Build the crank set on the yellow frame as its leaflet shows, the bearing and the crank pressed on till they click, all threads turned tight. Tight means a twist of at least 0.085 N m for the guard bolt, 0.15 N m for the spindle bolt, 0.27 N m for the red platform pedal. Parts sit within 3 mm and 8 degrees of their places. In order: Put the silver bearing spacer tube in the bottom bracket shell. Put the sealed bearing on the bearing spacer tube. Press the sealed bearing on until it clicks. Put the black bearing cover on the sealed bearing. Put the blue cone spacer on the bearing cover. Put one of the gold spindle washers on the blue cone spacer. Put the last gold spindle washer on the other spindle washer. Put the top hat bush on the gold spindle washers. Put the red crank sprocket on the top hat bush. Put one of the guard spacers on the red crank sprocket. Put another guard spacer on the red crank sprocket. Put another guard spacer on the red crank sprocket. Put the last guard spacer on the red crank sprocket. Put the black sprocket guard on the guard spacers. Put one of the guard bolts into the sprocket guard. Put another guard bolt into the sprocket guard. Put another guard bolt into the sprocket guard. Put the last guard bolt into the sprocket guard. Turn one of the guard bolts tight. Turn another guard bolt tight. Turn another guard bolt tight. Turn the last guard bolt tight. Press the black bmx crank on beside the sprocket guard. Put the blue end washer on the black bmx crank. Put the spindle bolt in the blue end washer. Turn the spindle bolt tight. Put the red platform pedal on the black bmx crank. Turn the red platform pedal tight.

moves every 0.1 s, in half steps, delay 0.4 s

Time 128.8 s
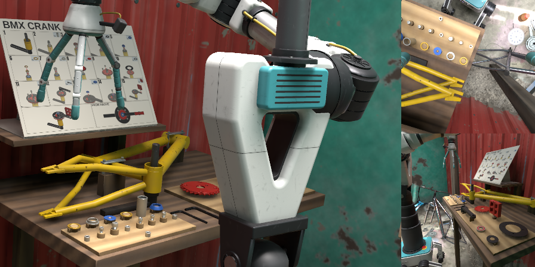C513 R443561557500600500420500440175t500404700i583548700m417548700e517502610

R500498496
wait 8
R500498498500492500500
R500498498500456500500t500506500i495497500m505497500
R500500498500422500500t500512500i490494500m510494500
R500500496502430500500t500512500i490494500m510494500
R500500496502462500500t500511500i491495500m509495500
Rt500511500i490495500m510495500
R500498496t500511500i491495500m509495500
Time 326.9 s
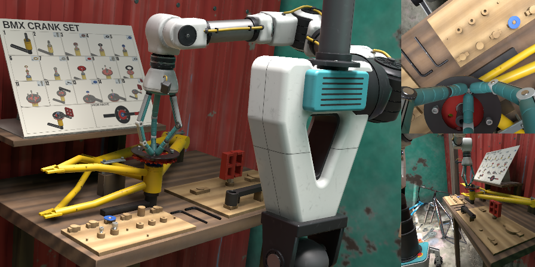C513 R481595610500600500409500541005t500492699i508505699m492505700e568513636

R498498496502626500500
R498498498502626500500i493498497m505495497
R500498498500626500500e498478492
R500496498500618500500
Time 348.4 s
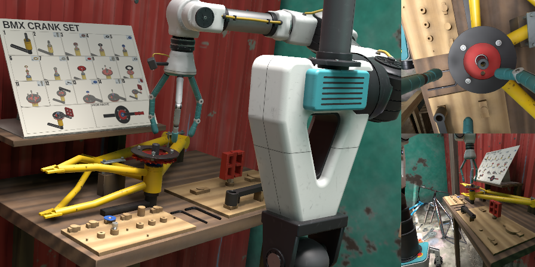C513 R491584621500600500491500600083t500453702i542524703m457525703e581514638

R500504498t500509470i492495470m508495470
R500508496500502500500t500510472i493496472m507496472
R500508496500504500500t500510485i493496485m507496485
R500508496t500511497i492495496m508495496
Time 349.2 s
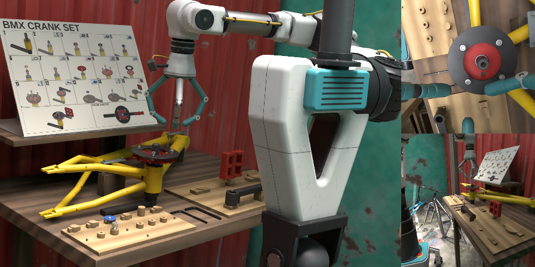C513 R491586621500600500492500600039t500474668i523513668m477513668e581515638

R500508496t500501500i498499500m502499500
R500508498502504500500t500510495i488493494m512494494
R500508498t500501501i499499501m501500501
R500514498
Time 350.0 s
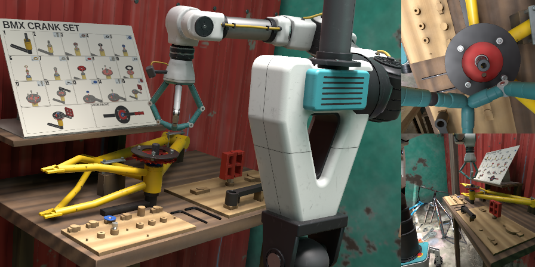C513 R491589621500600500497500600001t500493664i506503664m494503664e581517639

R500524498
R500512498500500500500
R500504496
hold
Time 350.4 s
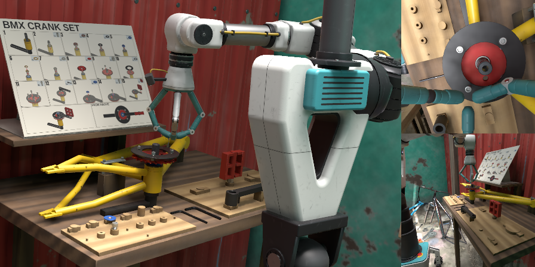C513 R491596621500600500497500600012t500488668i511506668m489506668e581520639

hold
R500504496
R498508496e500500500
R498514496
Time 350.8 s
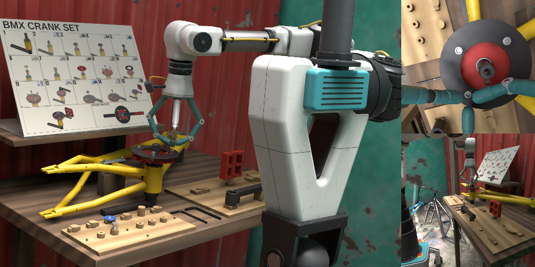C513 R491598621500600500497500600012t500488668i511506668m489507668e581521640

R498514496
R500512496
R500508496
hold
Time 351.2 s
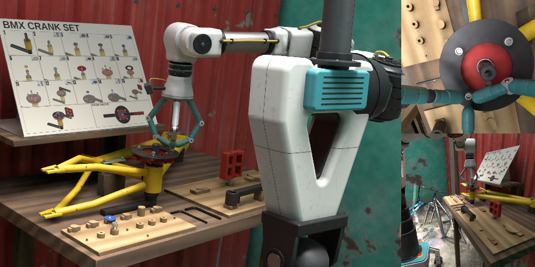C513 R491600621500600500497500600012t500488668i511506668m489507668e580521640

hold
hold
Rt500503500i497499500m503498500
Rt500505500i495497500m505497500
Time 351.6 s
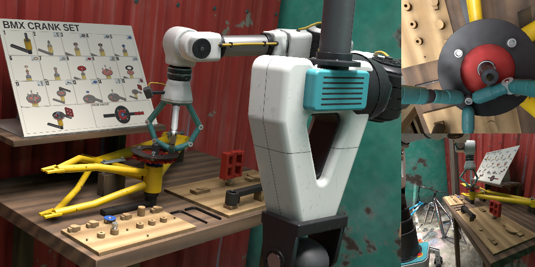C513 R491602620500600500497500600012t500488668i511506668m489507668e580522640

R500498498500498500500t500505500
R500498500500496500500t500505500i499499500m500500499
R500498502500488500500t500502498i497499498m503498498
R500498506500478500500t500503497i495497496m506497496
R499498514500456500500
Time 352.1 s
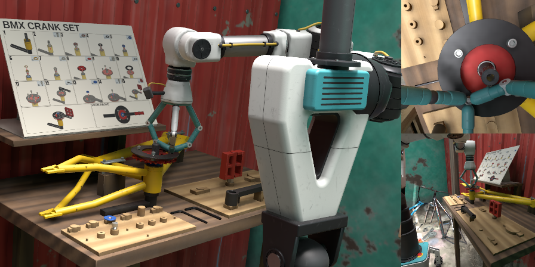C513 R491602620500600500496500600005t500492668i508504668m492505668e580522640

R497498522500436500500t500504498i494497497m507497497
R493500526500420500500i493496496m508497496
R487500527500414500500t500505497i492496496m508496496e496504500
R483500523500410500500t500506497i492495495m509496495
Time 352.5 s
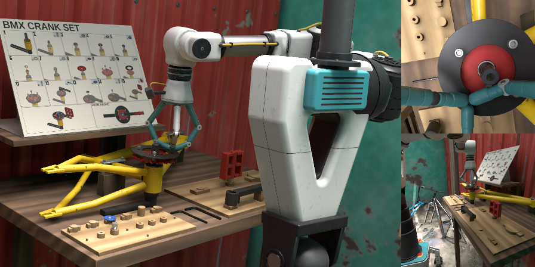C513 R491602622500600500483500598003t500494666i507504667m492504667e581523640

R479498521500410500500
R477498517500410500500
R473498515500410500500
R471498512502410500500e476506497
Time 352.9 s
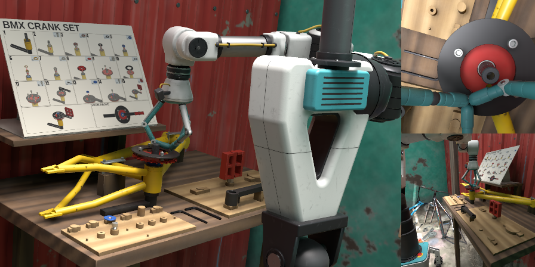C513 R489602627500600500436500577002t500494666i507504667m492504667e580524640

R468498508502410500500e472502496
R468498504500410500500e472504496
R468498498500410500500e472508496
R468500494500410500500e474508495
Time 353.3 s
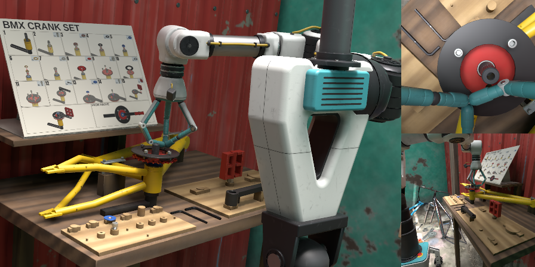C513 R485602630500600499407500537002t500494666i507504667m492504667e577525640

R469500490500412502500e474508495
R471498486500414502500e478506495
R475498483502418500500
R479498483502434500500
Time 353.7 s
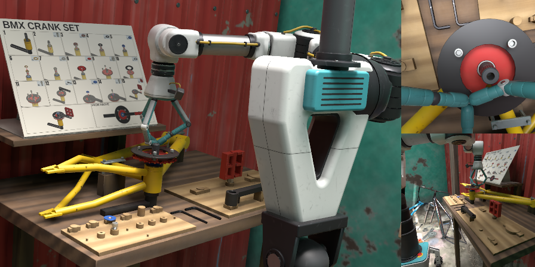C513 R480602631500600500402500481002t500494666i507504667m492504667e572526639

R485498487500454500500
R494498492500476500500
hold
R500498496
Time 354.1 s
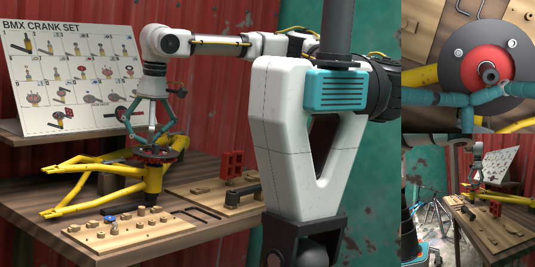C513 R474602629500600500428500431002t500494666i507504667m492504667e565527637

hold
hold
Rt500508495i489492493m513494493
R500500498500510500500t500509494i489492492m513494492
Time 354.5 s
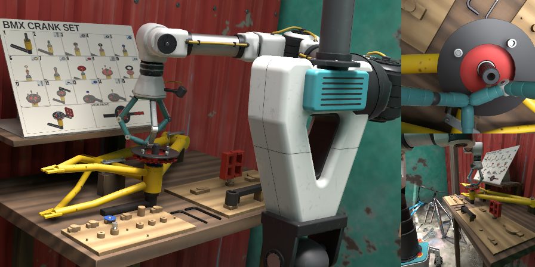C513 R473602628500600500436500423002t500494666i507504667m492504667e565527637

R500500498500548500500
R500500498500590500500e500498500
R500498498500618500500
R500498496500626500500
R500498496500628500500e502492500
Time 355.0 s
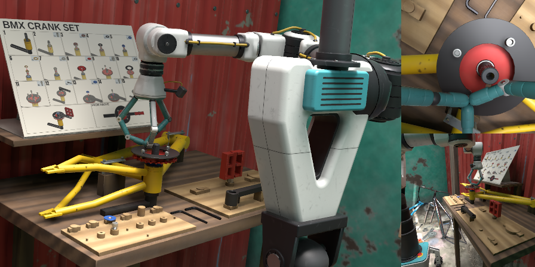C513 R473602628500600500429500430002t500494666i507504667m492504667e565527637

R500498496500630500500
R500498496502630500500
R500500496502630500500e502494500
R500500498500630500500
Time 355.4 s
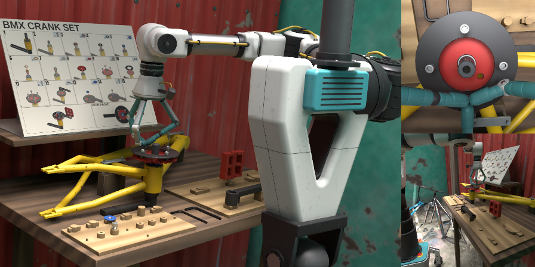C513 R473602628500600500400500498002t500494666i507504667m492504667e565526637

R500500496500630500500
R500500496500630500500e504494500
R500500496500630500500
R500498496500630500500e504490500
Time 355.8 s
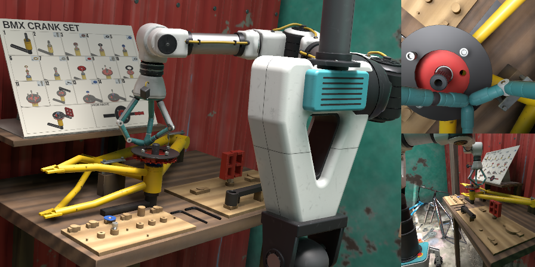C513 R473602628500600500423500564002t500494666i507504667m492504667e565525637

R500500496500628500500
R500500498500628500500
R500500496500622500500e500488498
R500498496502586500500
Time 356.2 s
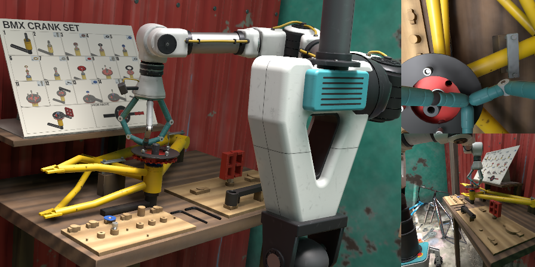C513 R473602628500600500504500600002t500494666i507504667m492504667e565523637

Rt500509495i489491492
hold
R500500498500502500500
hold
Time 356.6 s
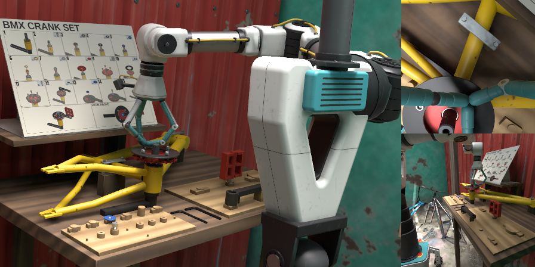C513 R473602628500600499566500575002t500494666i507504667m492504667e565522637

Rt500507496i491493494m510495494
R500500498500498500500t500502499i497497498m504498498
R500500498500490500500t500499500i501500500m500500501
R502498498500452500500t500499500i501501500m499501500
R502498498500412500500t500498500i502501500m498502500
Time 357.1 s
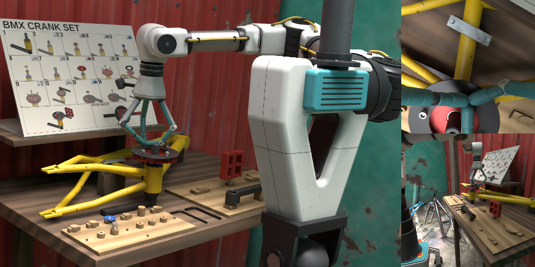C513 R473602628500600500573500568002t500494666i507504667m492504667e564520636

R502498498502384502500t500497500i502502500m497502500
R500498498500374502500t500496500i502502500e506512504
R500500498500372500500i502501500
R498496498500372500500
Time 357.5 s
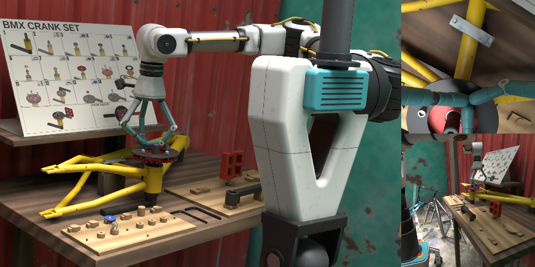C513 R473602628500600500561500580004t500493666i508504667m492504667e565522637

R498496496502372500500t500499501e498508500
R500496498502370500500t500499501
R500496498502370500500t500499501m500501500
R500500498500372500500e502512502
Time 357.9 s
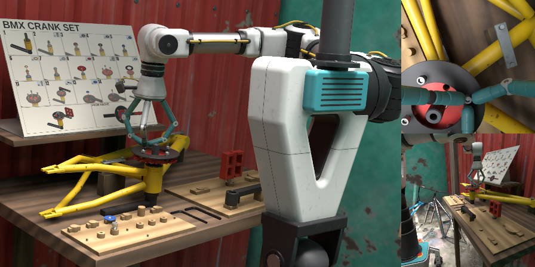C513 R474602628500600500497500600010t500489666i510506667m489506667e565523637

R498500498500372500500
R500498498500372500500
R500498496500370500500e498506500
R500498498502372500500
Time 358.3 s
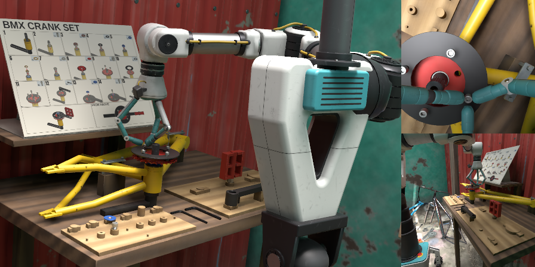C513 R473602628500600500419500559011t500488667i511506667m489506667e565525637

R498498496502372500500
R500498496502378500500
R498498496500416500500
R500498498500458500500
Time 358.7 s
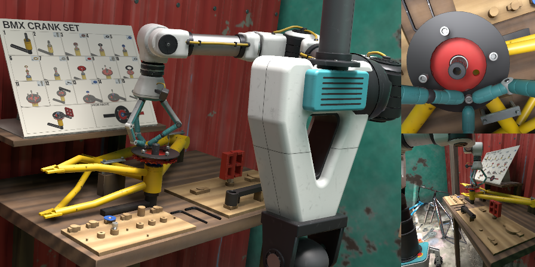C513 R473602628499600500400499493012t500488667i511506667m489507667e565527637

hold
hold
R500498496
Rt500502500i498499500m502498500
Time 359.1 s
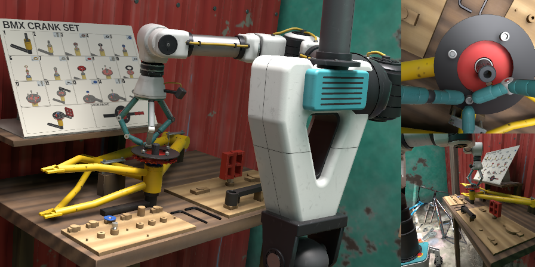C513 R473602628499600500430500428012t500488667i511506667m489507667e565528637

R500498496500502500500t500505500i496498500m504497500
R500498498500504500500i496498500m504497500
Rt500505500i500501500m504498500e500494500
R500498498500510500500t500501499i498499498m502499498
R500498496500548500500t500502498i495497497m505497497
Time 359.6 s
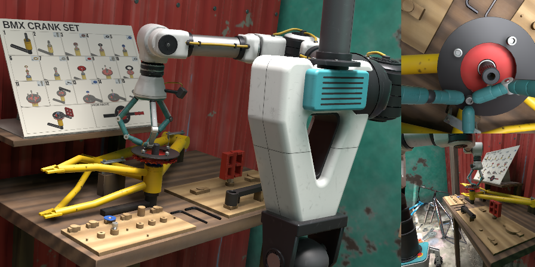C513 R473602628499600500434500425011t500488667i511506667m490506667e565528637

R500498496500588500500
R500498496500616498500t500503499i495497498e496494498
R500500496500626498500t500503499i494497497m506497497
R500498496500628500500t500504498m507497496
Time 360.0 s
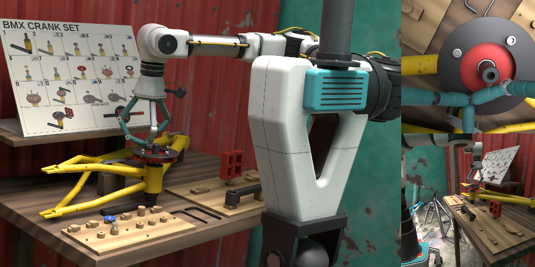C513 R473602628499600500430499428003t500493667i508505667m493504667e565527637

R500500496502628500500i493496496e502494500
R502498498500628500500t500505497i492496495m508496495
R500498496500628500500t500506497i491495495m509495495
R500498496500628500500m510495494e502494500
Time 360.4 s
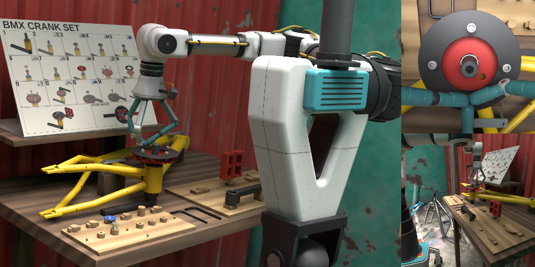C513 R473602628500600500400500491002t500494666i508504667m493503667e565526637

R500498496500628500500t500507496i490494494
R500498496500630500500i489494493m511494493
R500498498502630500500t500508495i488493493m512494493e498490498
R500498498502628500500
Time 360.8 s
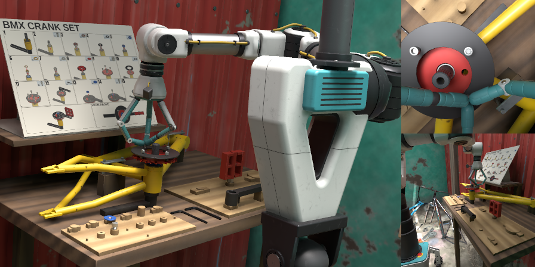C513 R473602628500600500424500565002t500494666i508504667m493503667e565525637

R498498498502628500500
R500500496500628500500e502494500
R500498498500622500500
R500498498500584500500
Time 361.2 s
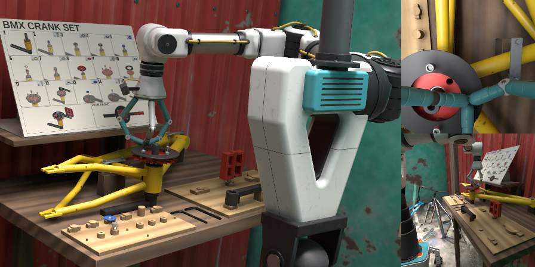C513 R473602628500600500485500599002t500494666i508504667m493503667e565524637

hold
hold
hold
hold
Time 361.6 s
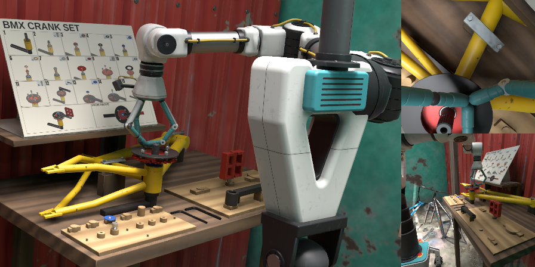C513 R473602628501600500566500575002t500494666i508504667m493503667e564521637

Rt500504497i493496496m507497496
R500498496500490500500t500500499i499500500m501500500
R500498496500454500500t500499500i501500500m499500500e500502500
R500498496500412500500t500498500i502501500m498501500
R500498498500384500500t500497500i502501500m498502500
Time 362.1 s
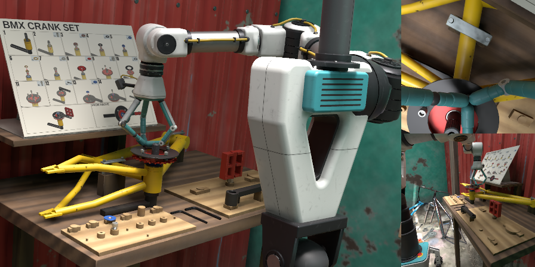C513 R473602628500600500573500568002t500494666i508504667m493503667e564521637

R500498498500374500500t500496501i502502500m497502500e502510502
R500498498500372500500t500497501m498502500
R500496498500370500500t500498501
R500496498500370500500t500498501e502510502
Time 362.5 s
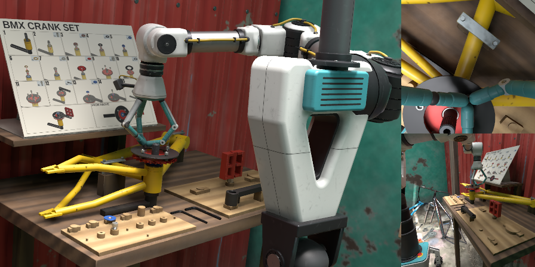C513 R473602628500600500554500584004t500493666i509504667m492504667e564522637

R500496498500372500500
R500498498500372500500
R500498496500372500500e502512502
R500500498500370500500
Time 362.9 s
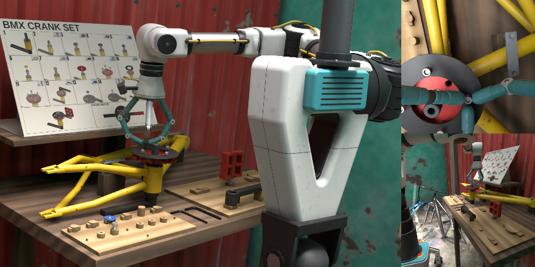C513 R473602628500600500467500595011t500489667i510506667m489506667e565524637

R498500496500370500500e498506500
R498500496500372500500
R498498496502372500500
R500498498502372500500
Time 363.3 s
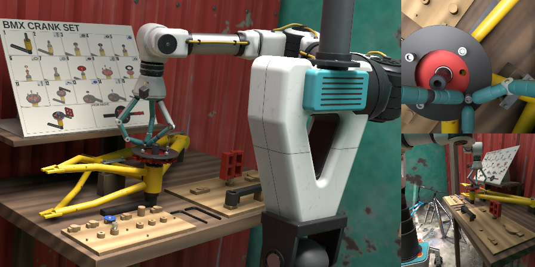C513 R473602628500600500414500551012t500487667i510506667m489506667e565525637

R500498498500378500500e498504500
R500498498500416500500
R500498496500458500500
R500498496
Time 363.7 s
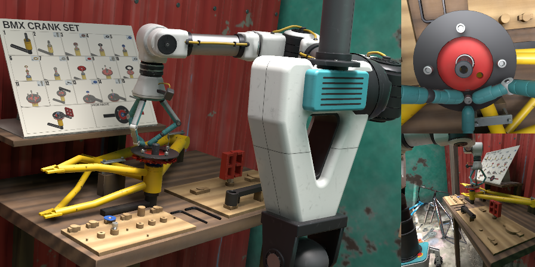C513 R473602628500600500407500463012t500487667i510506667m489506667e565527637

hold
hold
R500498498500502500500t500503500i498499500m502499500
R500498498500504500500t500505500i496498500m504498500
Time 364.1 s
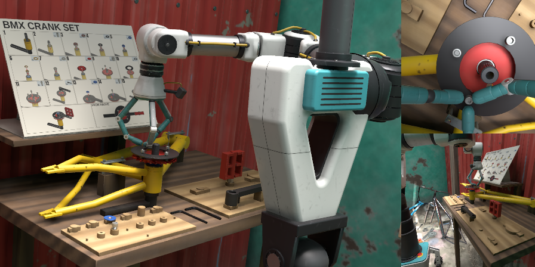C513 R473602628500600500433500425012t500487667i510506667m489506667e565527637

Rt500505500i496498500m504498500
R500498496502512500500t500505500i500499500m504497500
R500498496502548500500t500501500i499499500m501499500
R500498496500588500500t500503498i495497497m505497497
R500498498500616500500e500498500
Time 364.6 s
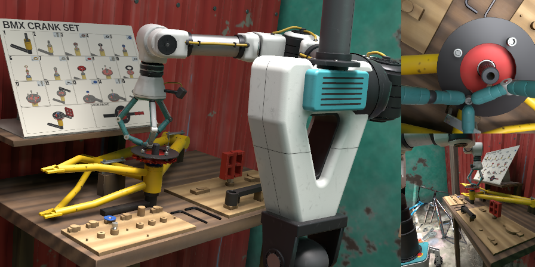C513 R473602628500600500434500425007t500490667i509505667m491505667e565527637

R500500498500626500500t500504498i494497497m506496496
R500498498500628500500t500504498i494496497m507496496e502494500
R500498496500628500500t500505497i493496496m508496495
R502498496500628500500i492495495m509496495e502492500
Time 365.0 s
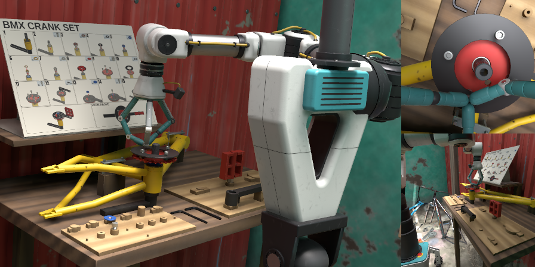C513 R473602628500600500412500453002t500494667i508504667m493504668e565527637

R500498496500628500500
R500498496500628500500t500506496i491494494m510495494
R500500496500628500500e504494500
R500500498500628500500t500508495i489493493m512494493
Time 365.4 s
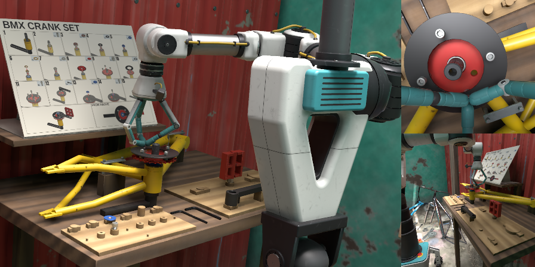C513 R473602628500600500405500531002t500494666i507504667m493504668e565525637

R500498496500628500500
R500498496502628500500t500509495i488492492m513494492e504492500
R500498496502628500500
R500498496502628500500e500486498
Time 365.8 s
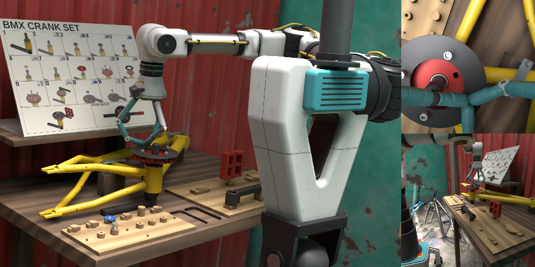C513 R473602628500600500456500590002t500494666i507504667m493504667e564524637

R500498498500622500500
R500498498500584500500
R500498498500542502500
hold
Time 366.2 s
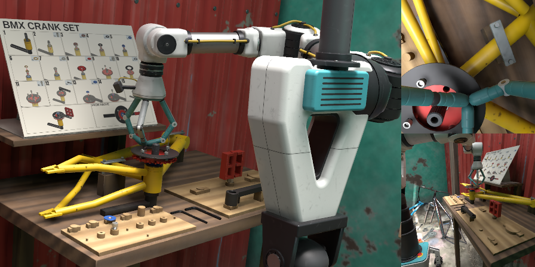C513 R473602628500600500534500594002t500494666i507504667m493504667e564522637

hold
hold
Rt500507496i491494494m510495494
R500498498500490500500t500502498i497498498m504498498
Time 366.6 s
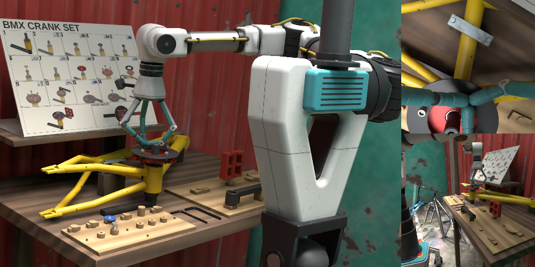C513 R473602628500600500573500569002t500494666i507504667m493504667e564521636

R500498498500452498500t500499500i501500500m499500500
R500498498500410498500t500498500i501501500m499501500e498506500
R500500496500384500500t500498500i502501500m498502500
R500498496500374500500t500497500i503502500m498502500
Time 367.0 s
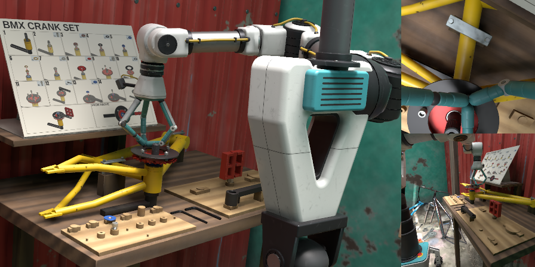C513 R473602628500600500572500569002t500494666i507504667m493504667e565521637

R500498496500372500500t500497500m497501500e502512502
R500496498500370500500t500497500m498501500
R500496498500370500500t500498501
R500496498500372500500e502510502
